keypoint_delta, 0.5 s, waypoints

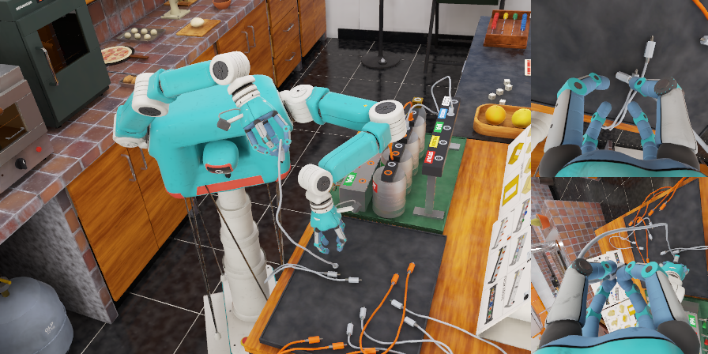R -45 659 984, 42 74 -53, 17 51 85, 6, tips 0 -14 121, 5 0 115, 0 5 116, -15 0 121. L 70 1041 1073, 16 98 -11, 67 -19 -72, 36, tips 0 25 123, 25 0 123, 0 -25 123, -25 0 123. Base. Camera 1138, -7 59 80, 99 11 0

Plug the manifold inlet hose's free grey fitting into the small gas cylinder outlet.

R500500500501502505499497496t501523484i481500485m500480484r532497475 L504555494503499501498500508t500500500i500500500m500500500r500500499 B500500500
